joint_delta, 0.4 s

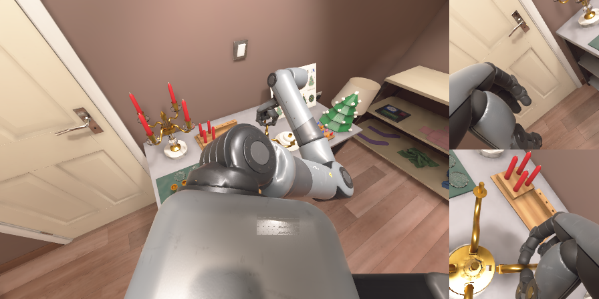R joints -56 15 83 115 74 -97 -26, -80 -621 230, -24 21 -95, 78 -54 -31, 0, tips 15 34 107, 24 51 109, 6 45 63, -14 43 56. L joints 62 75 -38 125 99 -68 4, 509 102 410, 2 -1 -100, -48 88 -1, 39, tips 17 -19 124, 26 -75 125, 6 -75 125, -13 -40 67. Torso joints 718. Base. Head -84 50. Camera 58 -77 689, 7 -64 -77, -99 -10 0

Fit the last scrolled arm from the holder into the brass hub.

R501476494530480511511500t510520489i499482486m500500500r500499501 L500500500500500500500501t500500500i500500500m500500500r500500500 B500500500
